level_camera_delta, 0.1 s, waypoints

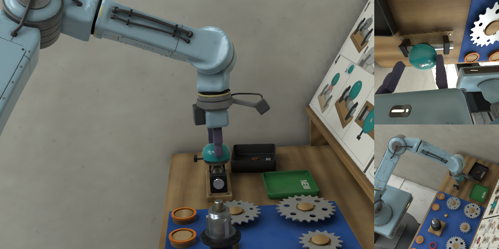R 34 348 949, 0 100 1, 10 1 -99, 69. Camera 440, -2 29 96, 100 8 0

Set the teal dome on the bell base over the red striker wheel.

R500504497500498501500
